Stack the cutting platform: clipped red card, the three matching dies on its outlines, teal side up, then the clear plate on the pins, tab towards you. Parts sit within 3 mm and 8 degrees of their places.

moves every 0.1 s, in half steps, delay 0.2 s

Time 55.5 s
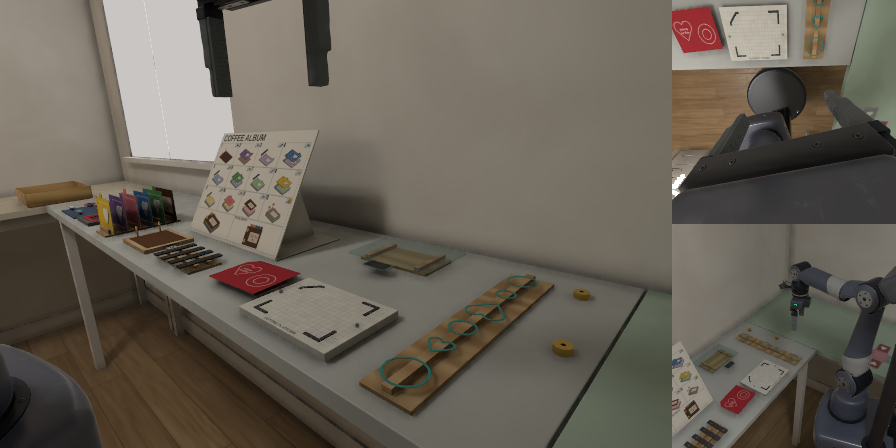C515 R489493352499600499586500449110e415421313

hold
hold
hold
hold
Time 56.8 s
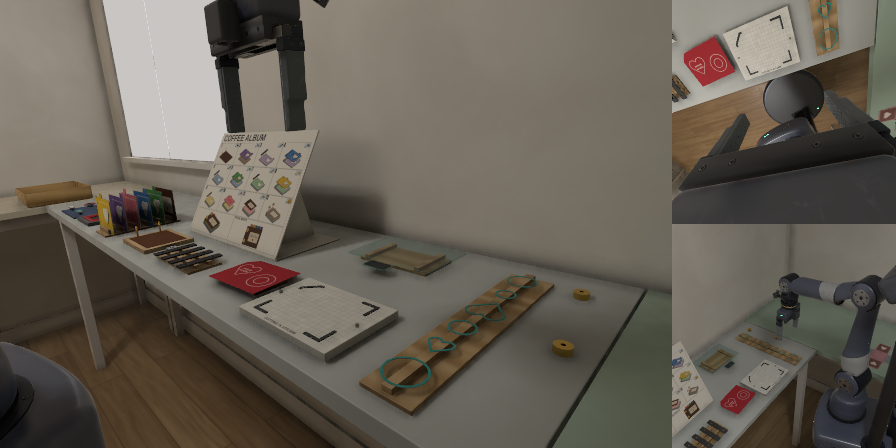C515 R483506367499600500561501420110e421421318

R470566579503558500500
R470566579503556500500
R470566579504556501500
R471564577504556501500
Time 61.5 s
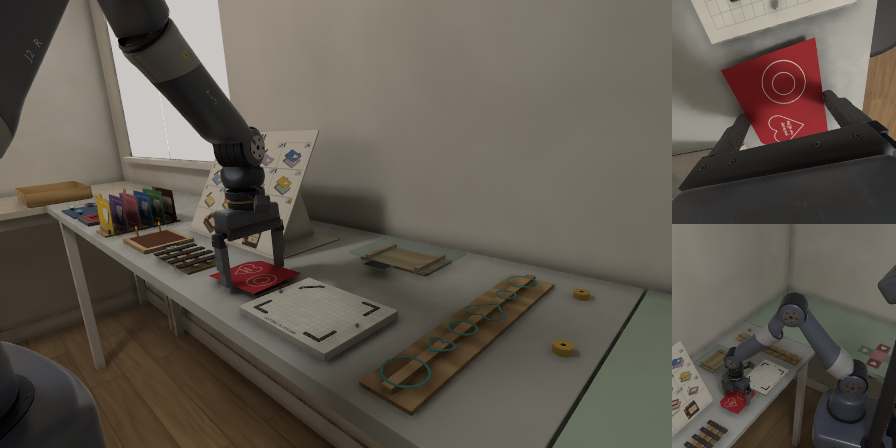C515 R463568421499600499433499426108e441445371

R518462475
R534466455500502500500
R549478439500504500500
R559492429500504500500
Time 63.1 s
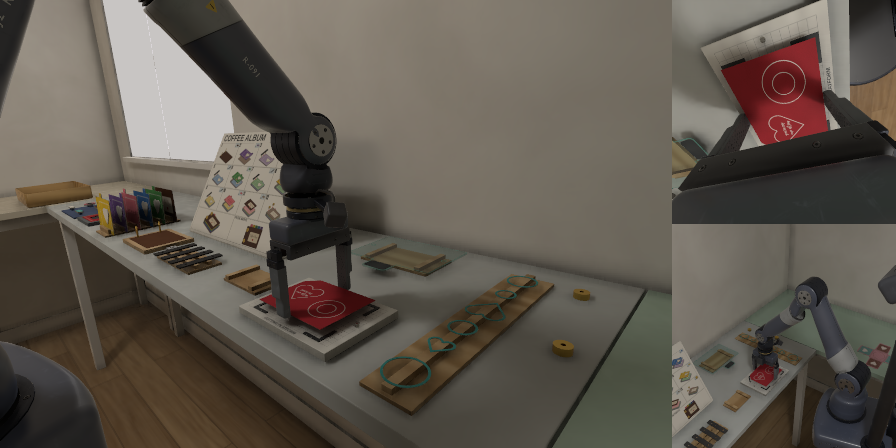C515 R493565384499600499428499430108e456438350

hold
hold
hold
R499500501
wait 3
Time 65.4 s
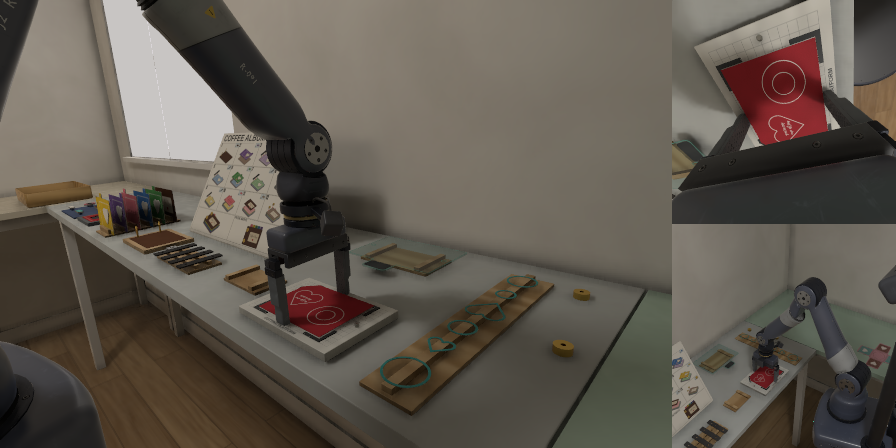C515 R493567384501600500428501430108e456439351

R496494496
R496494496504500496503
hold
hold
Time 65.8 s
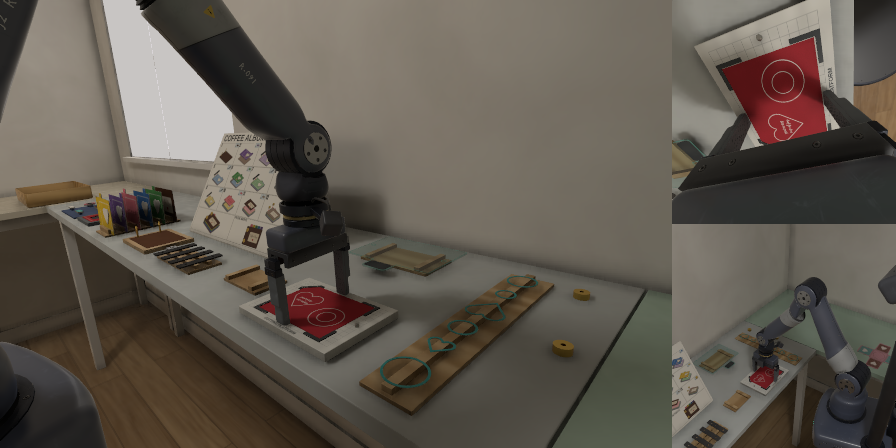C515 R492567384502600501428502430107e456438351

hold
hold
hold
R501480499500502500500
R510464495500508500500
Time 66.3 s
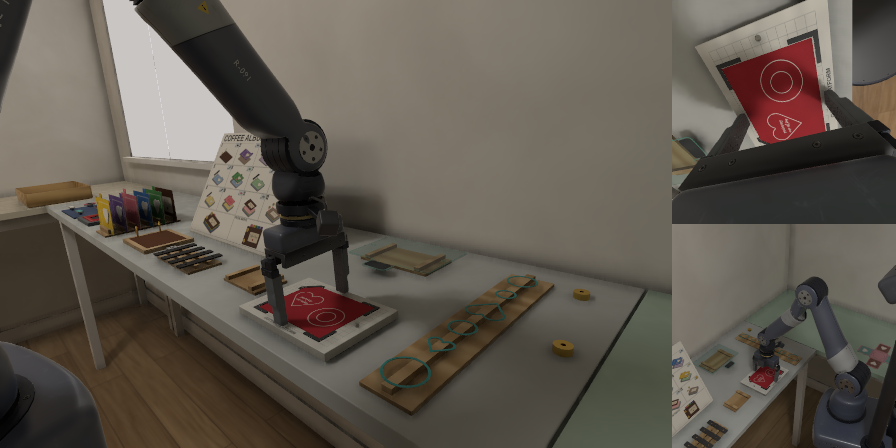C515 R492567384503600502428504430110e455438350

R542466490500532500500
R576476487500556503460
R599486483500572503460
R606496479499580501460
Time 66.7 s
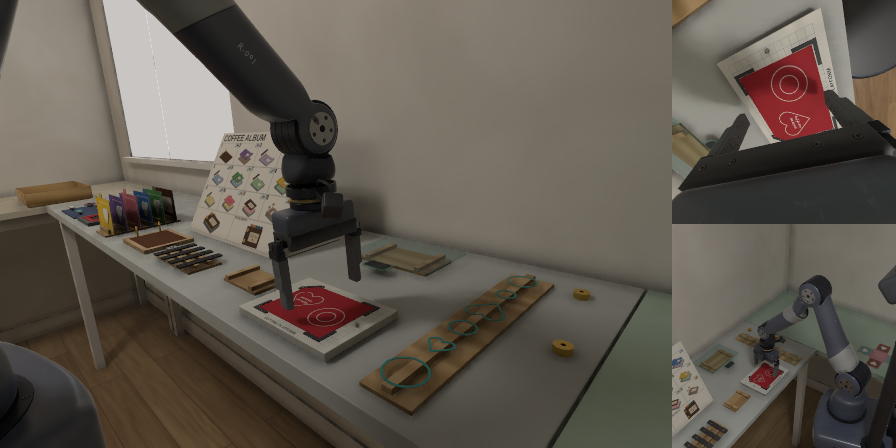C515 R498561383503600502418503443110e454436347

R608500479499582501500
R610500480500582500500
R608498481500582500500
R604498480500580500460
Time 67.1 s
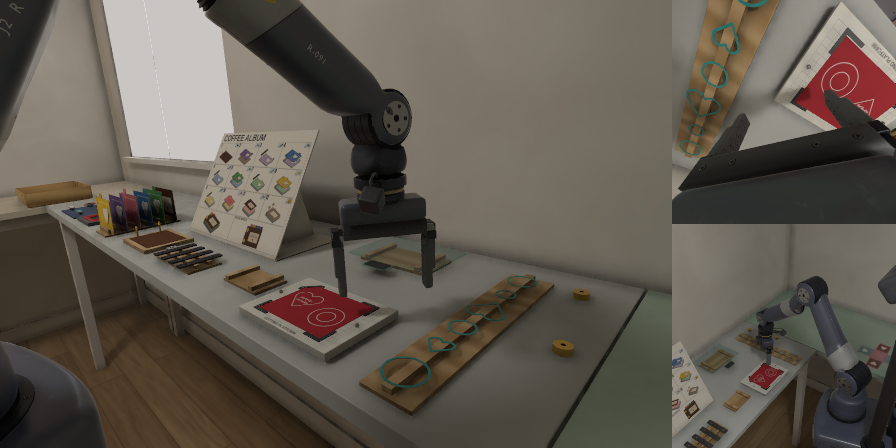C515 R525560378501600500400501508109e469445346

R600500482500576500468
R593504483500570500500
R563514488500548500500
R537520493500528500500
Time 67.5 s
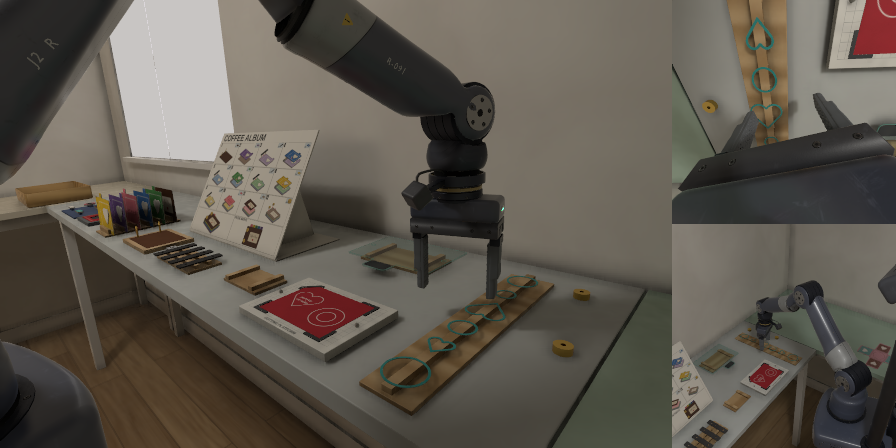C515 R547560374500600499421500561073e482456345

R513514498501512499500
hold
hold
hold
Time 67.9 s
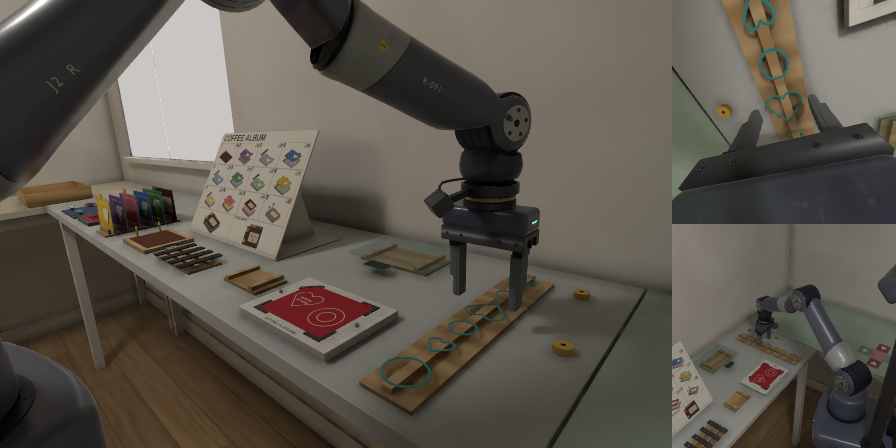C515 R552563373499600499430500571068e485461345

hold
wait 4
R499508499500500500497
R497518497
R497522497
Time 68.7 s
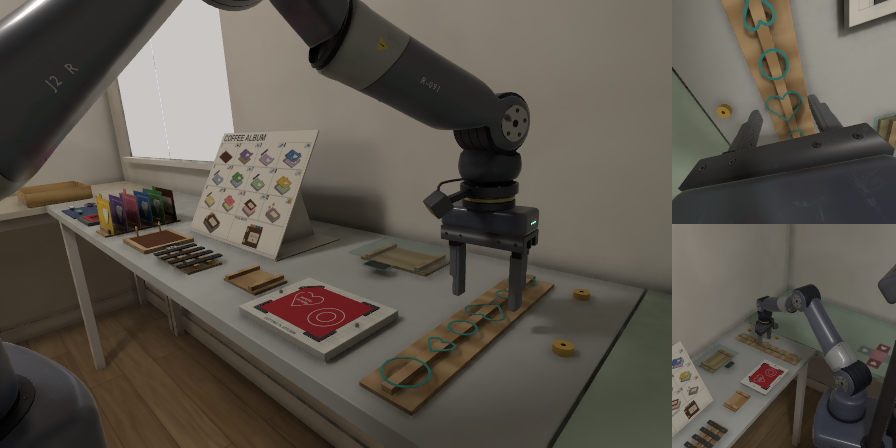C515 R552563373500600499430500571068e485461345

R500518497500500500497
R499512499
R499504499
hold
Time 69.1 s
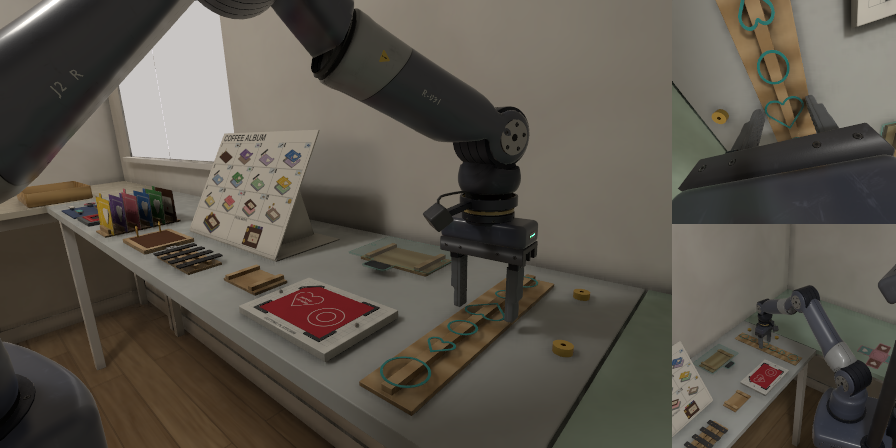C515 R552568373499600499430500571062e487463345

R499500499500500500497
hold
R500498500500500500497
hold
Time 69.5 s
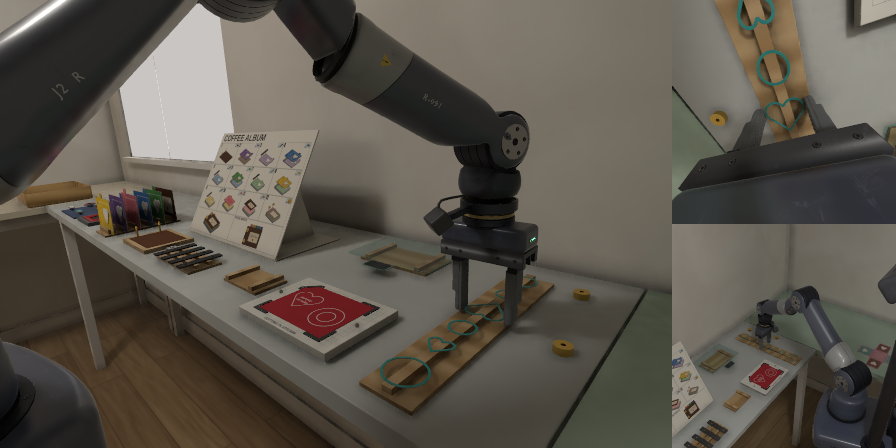C515 R552569373499600499430500571059e487463345

R499498499500500500497
hold
hold
hold
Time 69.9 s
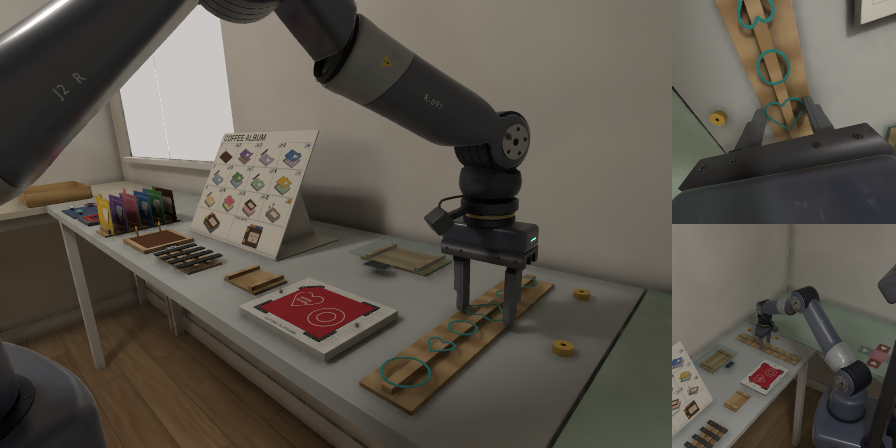C515 R552569373499600499430500571055e487463345

R497482500
R493466502500494500500
R475460506501466499500
R458464513501438499500
R444476516500420500500
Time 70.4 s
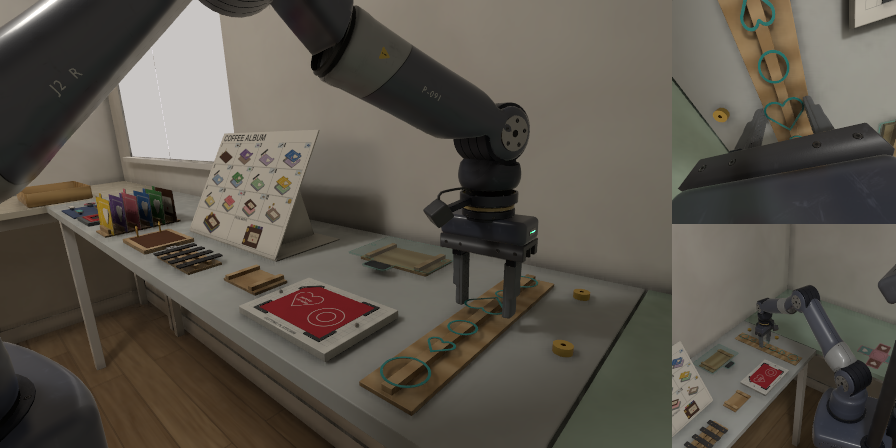C515 R551565373499600499428500570055e486461345

R435492519499410499500
R435500519500406500500
R435498519500406500500
R434498520500404500500
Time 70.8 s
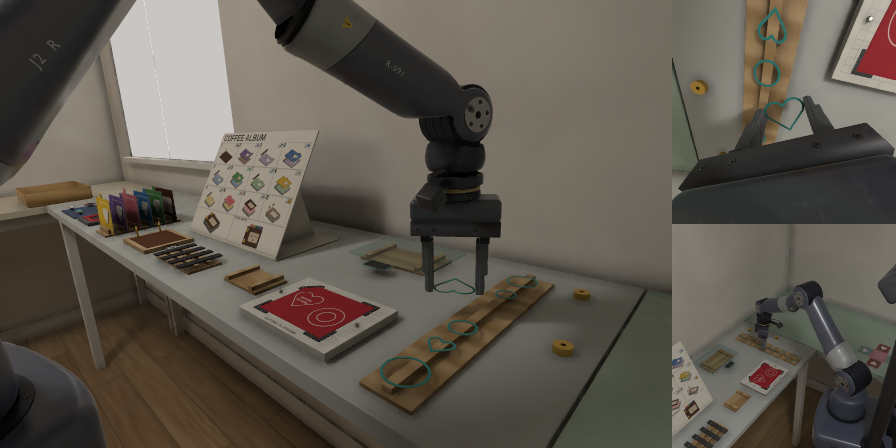C515 R540560377501600499402501520055e478452346

R434498520500406500500
R435500519499406501500
R435500519499404501500
R434498520500404500500
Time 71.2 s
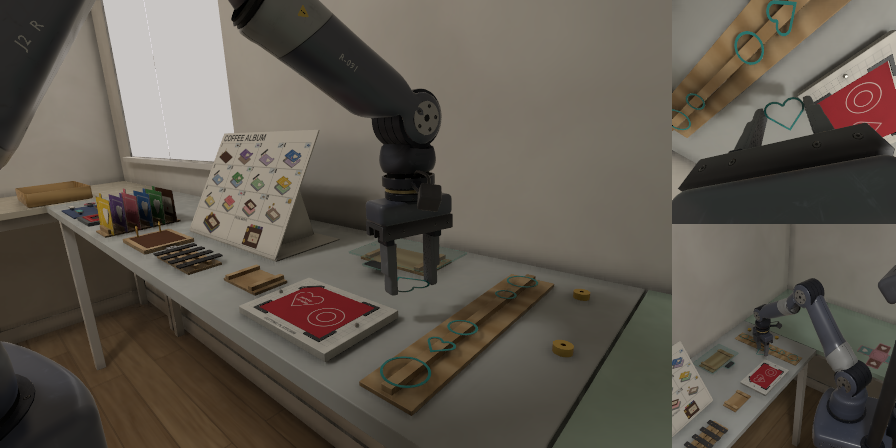C515 R526560381501600500413501451055e470447348

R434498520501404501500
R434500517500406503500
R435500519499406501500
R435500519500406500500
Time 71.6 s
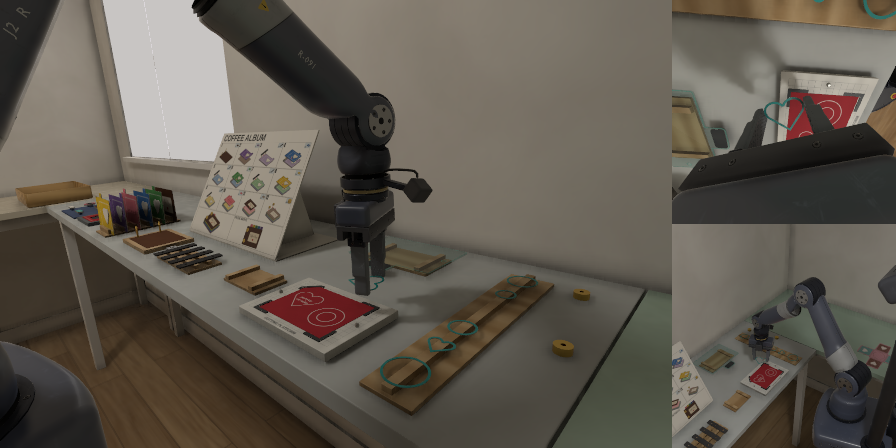C515 R512560386500600500466500406055e463442349

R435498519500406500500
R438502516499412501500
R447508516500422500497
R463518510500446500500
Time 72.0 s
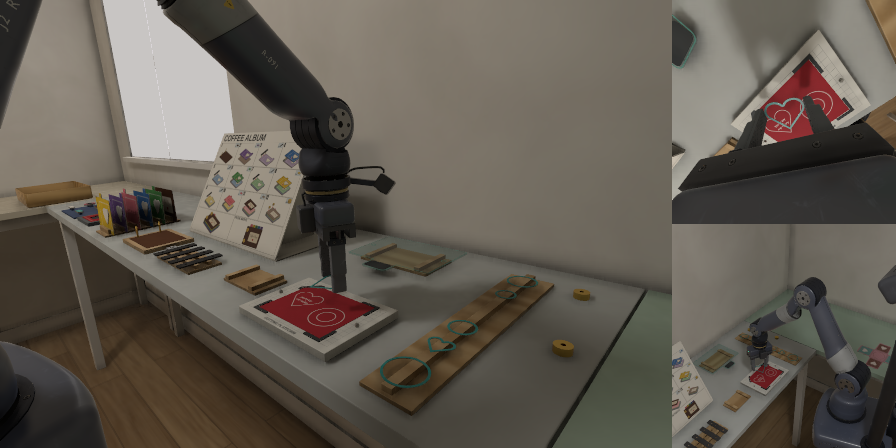C515 R496560391500600500544500410053e455438352

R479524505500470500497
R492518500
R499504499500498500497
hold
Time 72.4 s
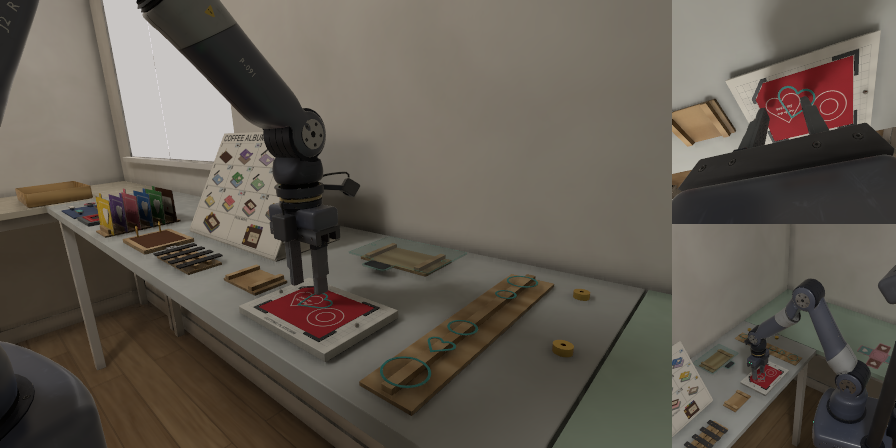C515 R489565393500600499572500431047e454439355

R499500499500500500524
hold
hold
R501498499
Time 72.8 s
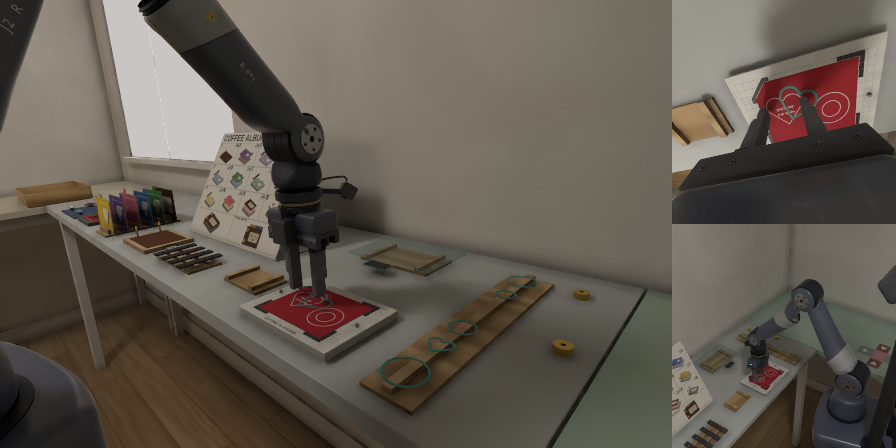C515 R489565393500600499572499431049e454439355

hold
hold
R500498497500502500494
R503500497500510500500
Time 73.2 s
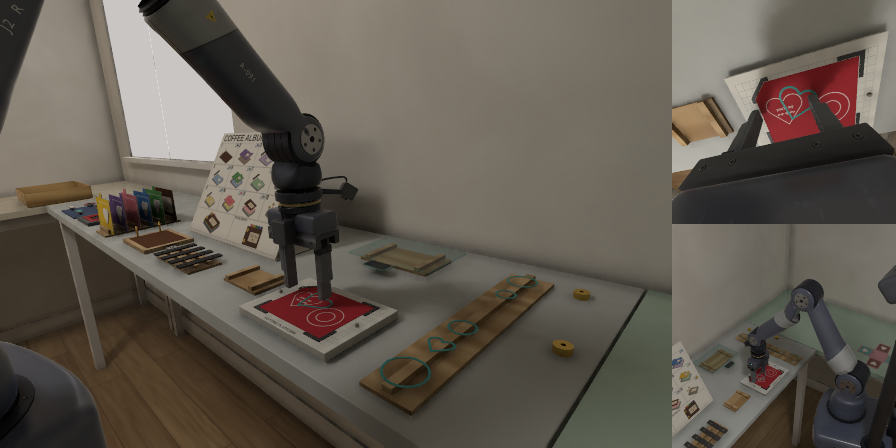C515 R489565393500600499572500431068e454439355

R507500493500522500500
R511500491500534500500
R514500488500542500500
R514502488500546500500
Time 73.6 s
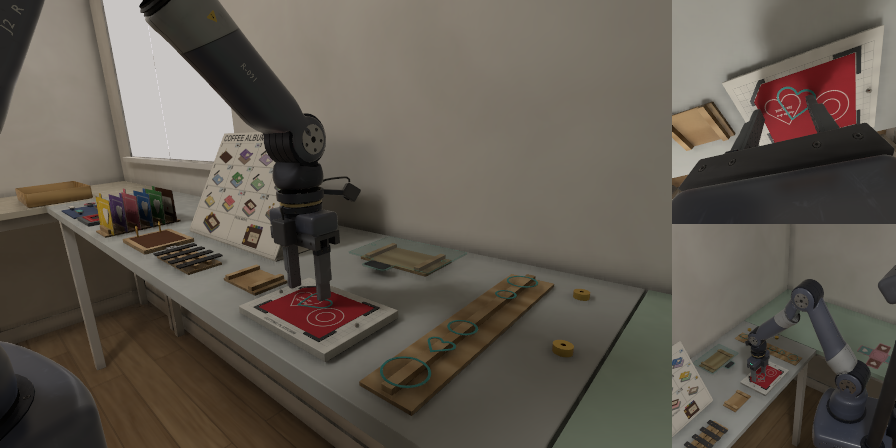C515 R490565392500600499566499425062e454439354

R514502488500544500500
R511508491500530500500
R505512494500516500500
R501510499500508500500
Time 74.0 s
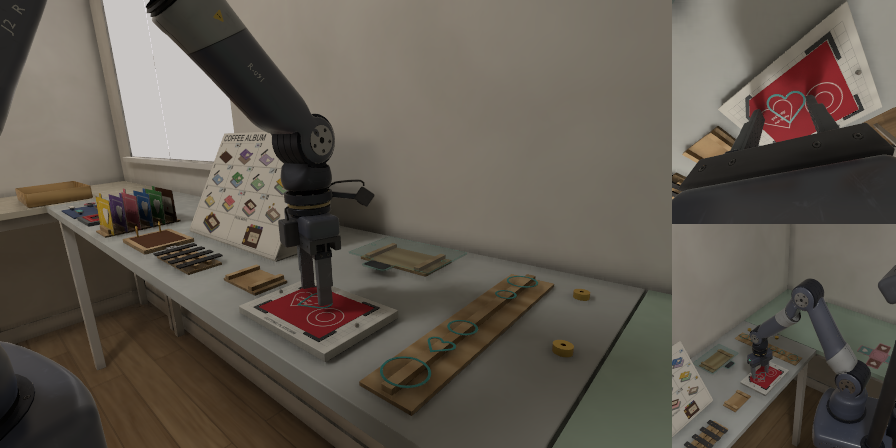C515 R493565390500600499538499407062e456440353

R500504500500502500492
hold
hold
hold
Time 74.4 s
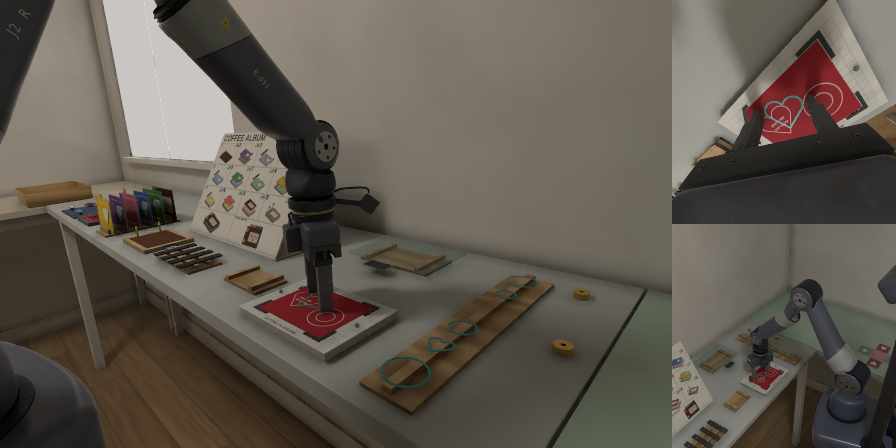C515 R494567389499600499531499405055e457441354

hold
hold
R497500500500492500500
R493500502500484500500
R493500502503484500500
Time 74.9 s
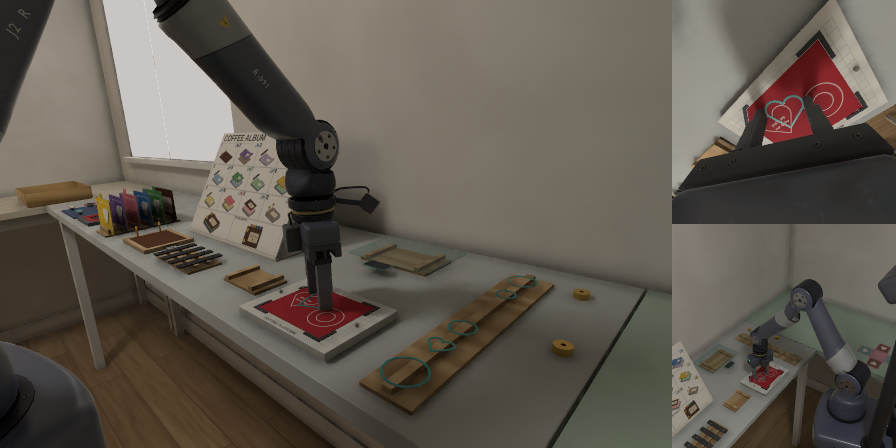C515 R494567389499600499531499405055e457441354

hold
R499502499500498500500
hold
hold
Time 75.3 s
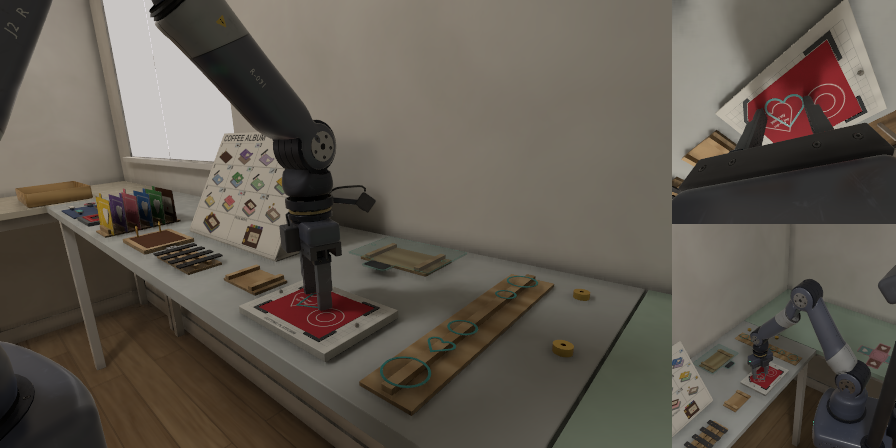C515 R493567390500600500540500408054e457441354

R500500500
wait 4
R500494497500492500503
R498490496500480500500
R500492494500460500500
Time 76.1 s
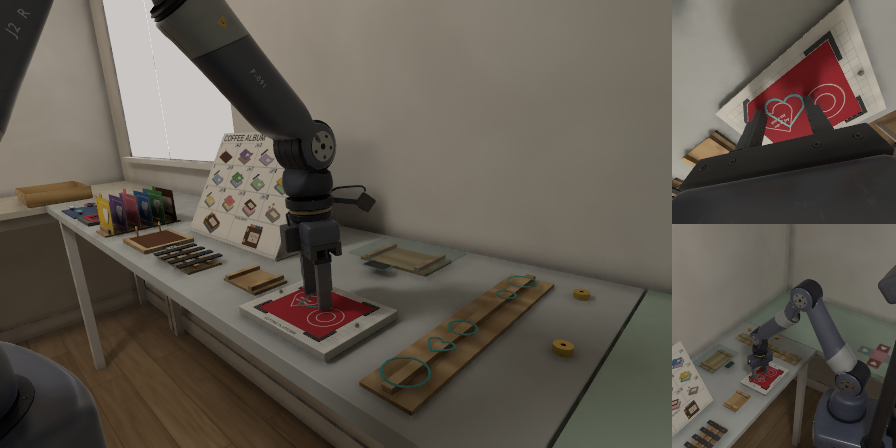C515 R493567390500600499540499408055e457441354

R498496493500442500500
R500498492500436500500
R500500492501438501500
R500504494501456501500
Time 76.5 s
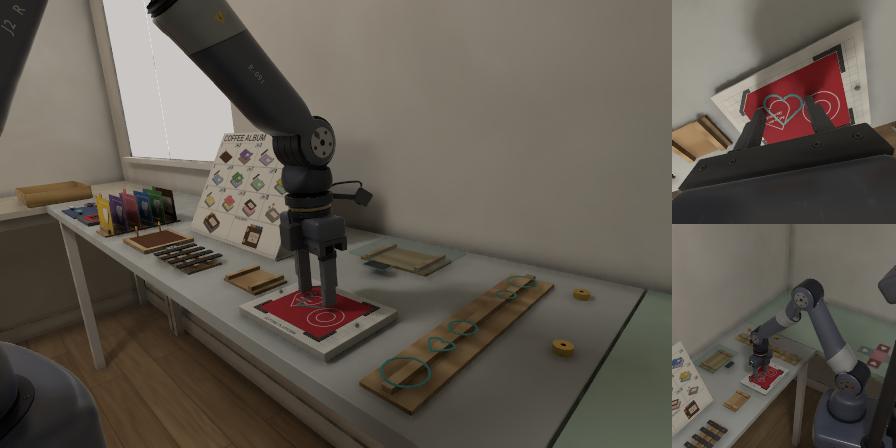C515 R493566389500600499569499427058e456440353

R500508497500474500500
R499508499500486500500
R499504499500496500492
hold
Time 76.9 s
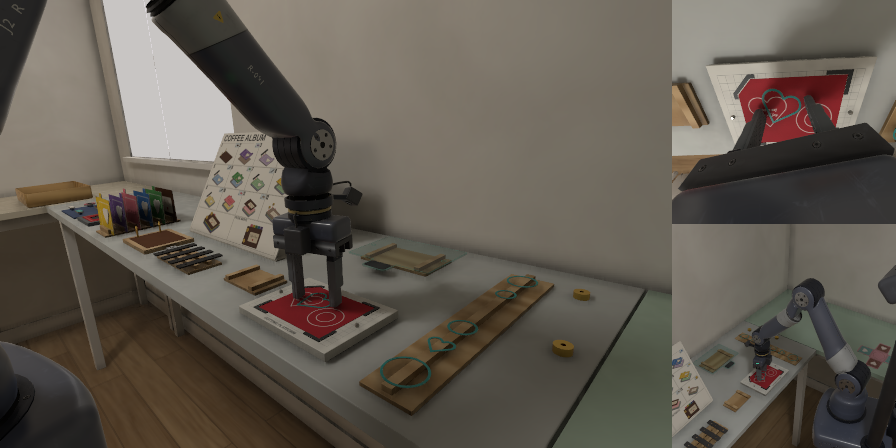C515 R493567388499600499586500449058e457440353

hold
hold
hold
hold
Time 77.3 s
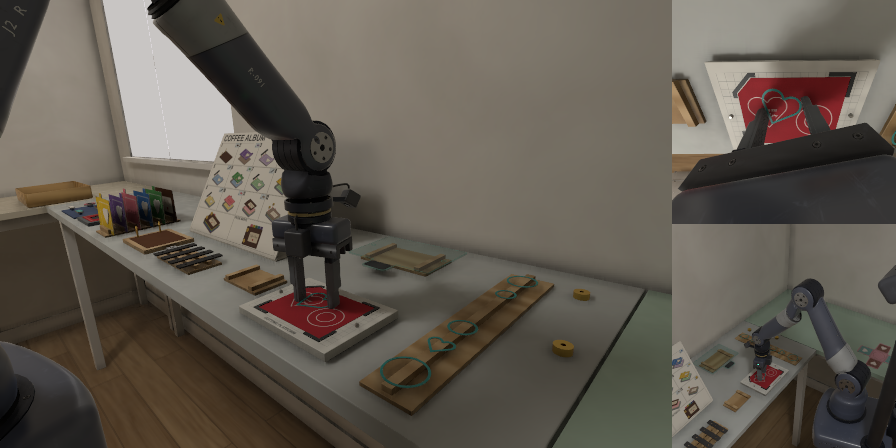C515 R493567388499600499587500451050e457440353

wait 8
R497500500500492500500
R496500502500484500500
R494500503500478500500
R493500504500476500500
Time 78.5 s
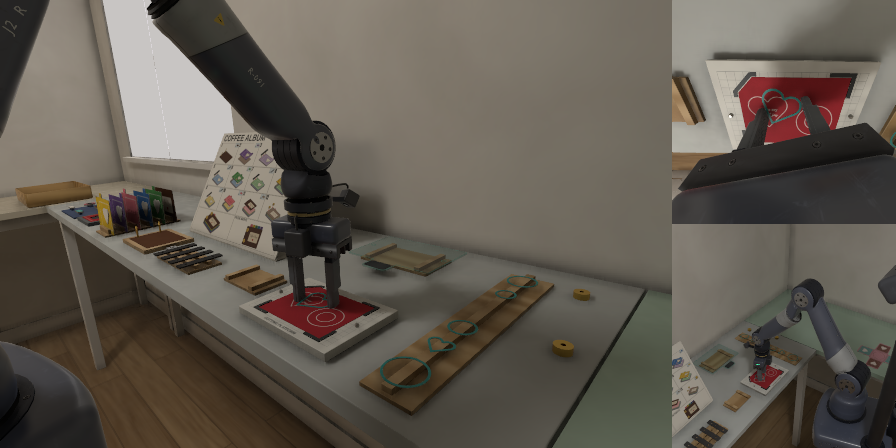C515 R493567388499600499589500454050e457440353

R490500505500474500500
R492500503500474500500
R493500504500474500500
R493500504500474500500
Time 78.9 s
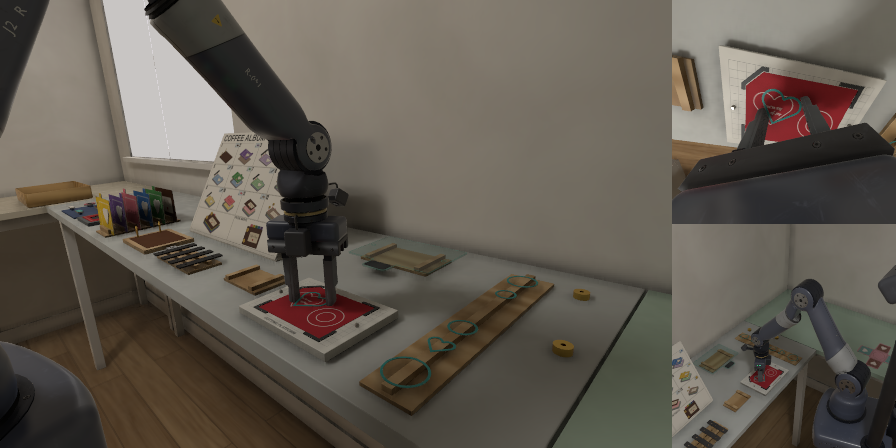C515 R491567389499600499596500471050e456440354

R493500504500478500500
R493500502500482500500
R497500500500490500500
R499500499
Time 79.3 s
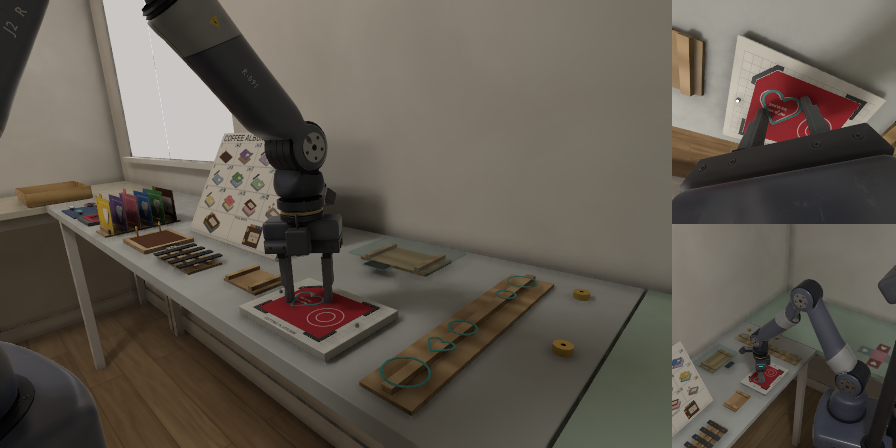C515 R490567390500600499599500489050e455440355

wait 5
R499500501
R499500504
hold
hold
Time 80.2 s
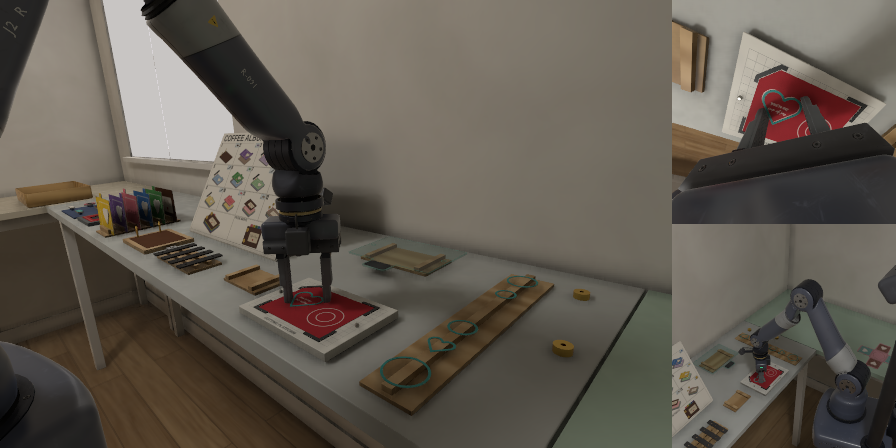C515 R489567390499600499600500492050e455440355

hold
R499500499500500500506
hold
hold
hold
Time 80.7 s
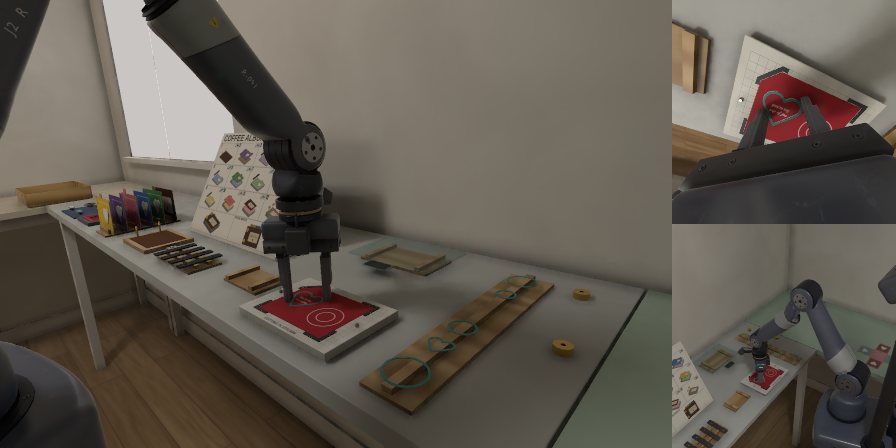C515 R489567391499600499600500492051e455440355

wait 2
R501486499
R507470498
R534464496501508499500
R562468495501518499487
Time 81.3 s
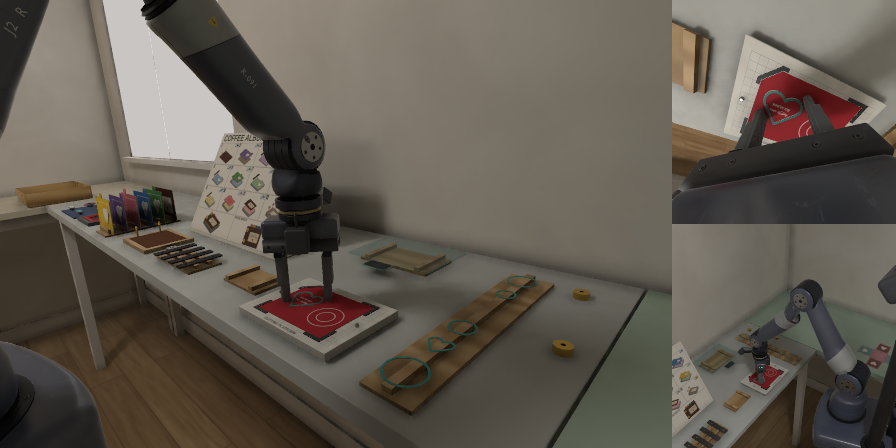C515 R489566391499600499600500492056e454440355

R583482493500524500500
R597494493500526500500
R603500493500528500500
R599498494500528500500
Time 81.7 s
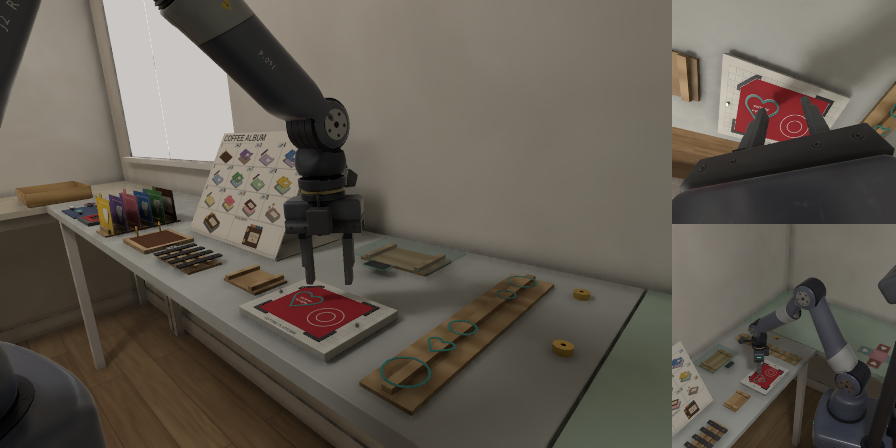C515 R504560390500600500598500478043e461442352

R597498493500528500500
R600498493501528499500
R600498493501526499500
R600498493499526499500
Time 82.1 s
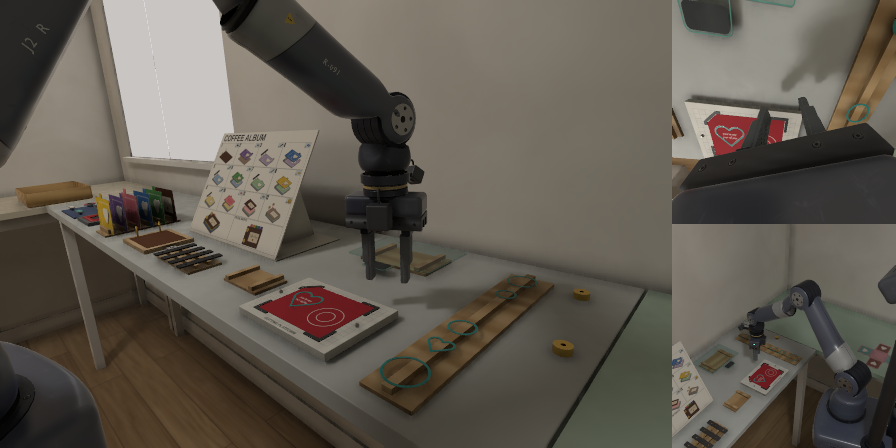C515 R526560389499600500591501458043e472450351

R599500492499528499500
R597500493501528499500
R592500493501526499500
R582504495501522499500
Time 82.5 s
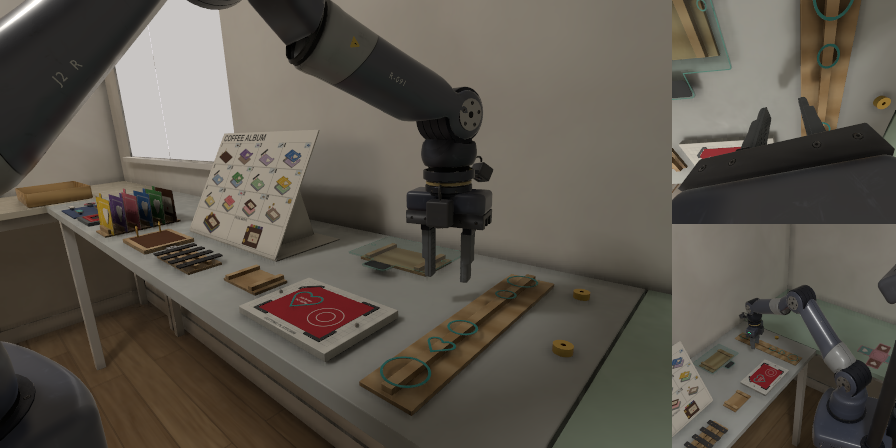C515 R546560388499600499582500442043e481460351

R555512497500516497500
R531518499499508499500
R511512500
R501502499501500499500
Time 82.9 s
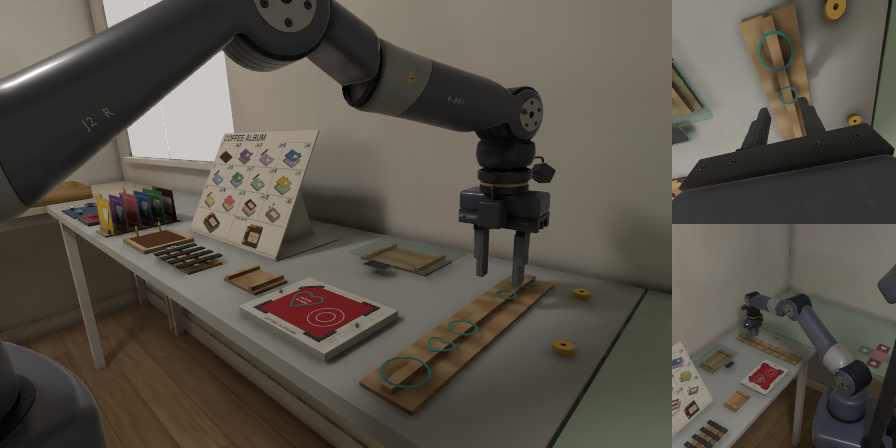C515 R563562386499600500571500429043e491475351

hold
R499498499
hold
hold
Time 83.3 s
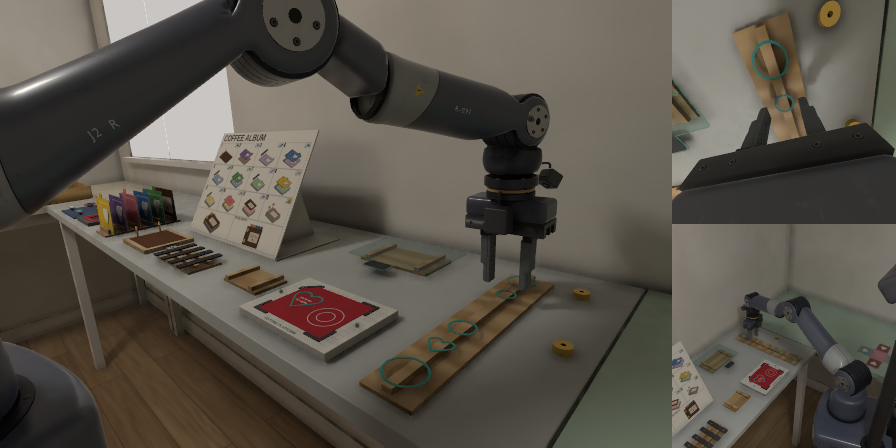C515 R564564386500600500570500429043e492477352

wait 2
R499506499500500500497
R499516499
R499520499500502500497
R499518499
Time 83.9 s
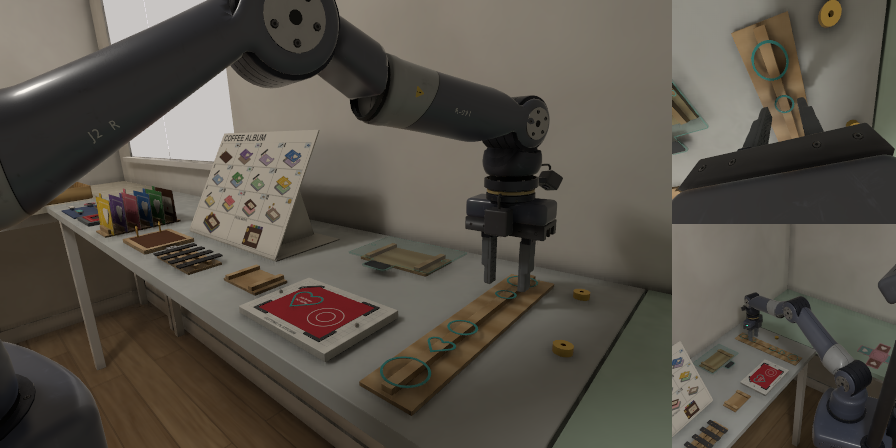C515 R564565386500600500570500429040e492478352

R499512499500500500500
hold
hold
R499498499500500500497
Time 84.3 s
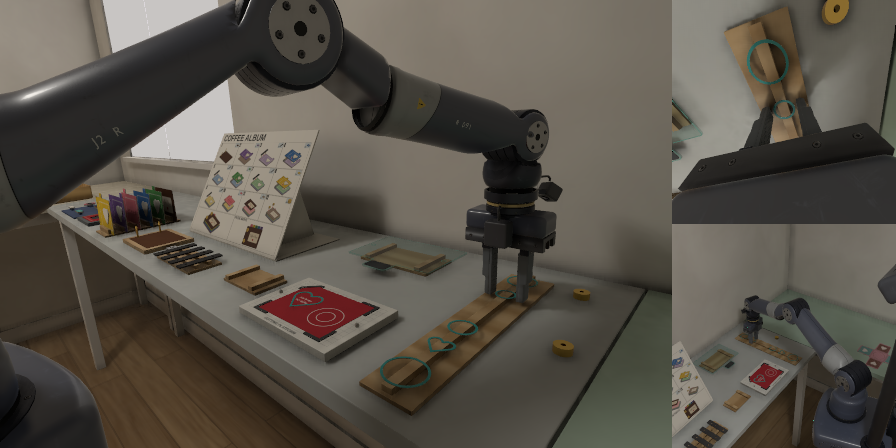C515 R564569386500600500570500428036e493480352

hold
R499498499500500500497
hold
R499498499500500500497
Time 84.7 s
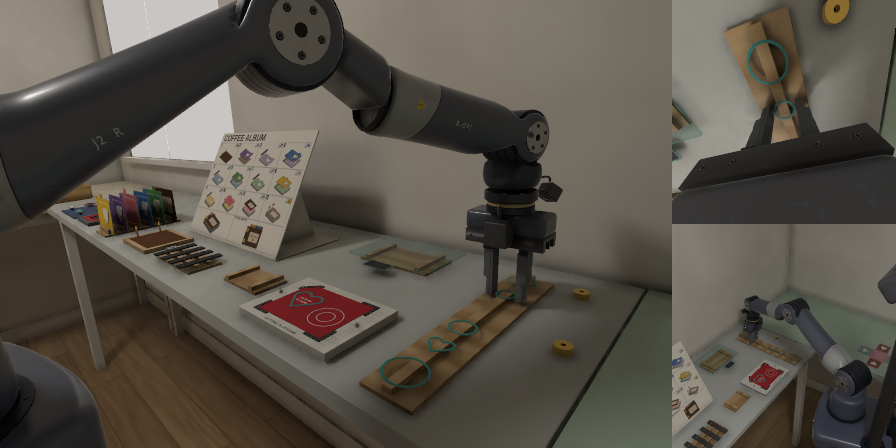C515 R564569386499600499570500428030e493480352

hold
R499498499500500500497
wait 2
R497482497
R491464497
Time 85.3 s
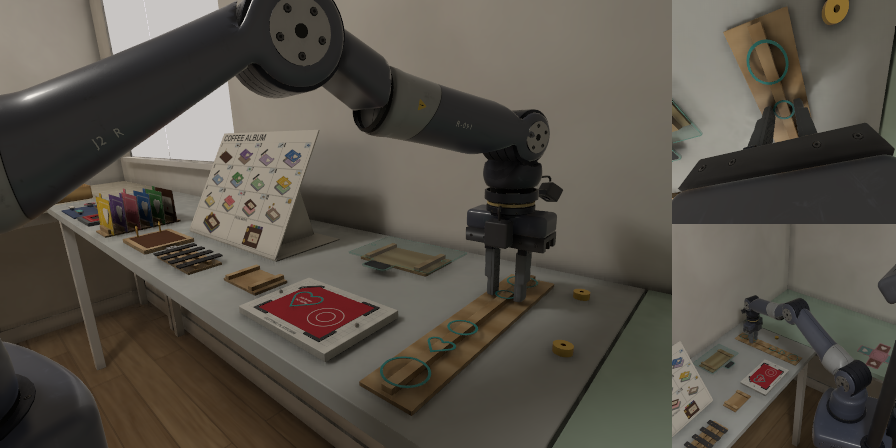C515 R564569386499600499570500428030e493480352

R462458494
R429464491
R406476486
R399492484
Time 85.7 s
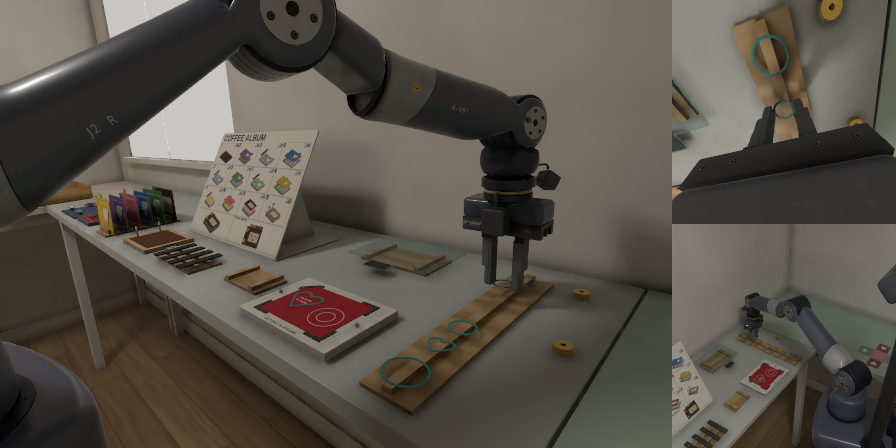C515 R561563386499600499570500428030e490474351

R393500485500500500500
R392500483
R392500483
R392500483
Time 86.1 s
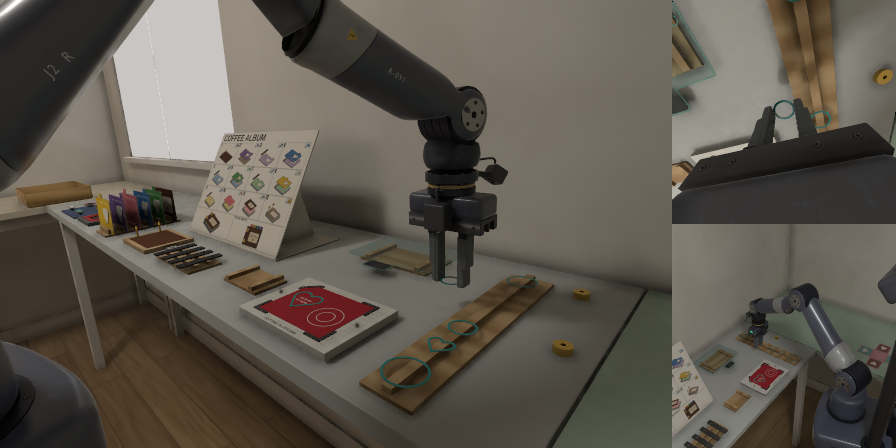C515 R540560383500600500570500428030e478454349

R391500482
R395500483
R399504484
R413508487
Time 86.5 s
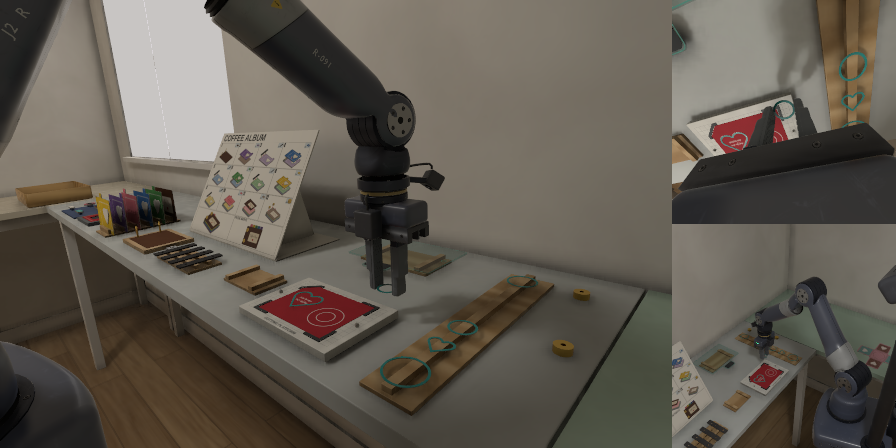C515 R513560379500600500570499428030e462440346

R440518490
R467524494
R489518497
R499506499
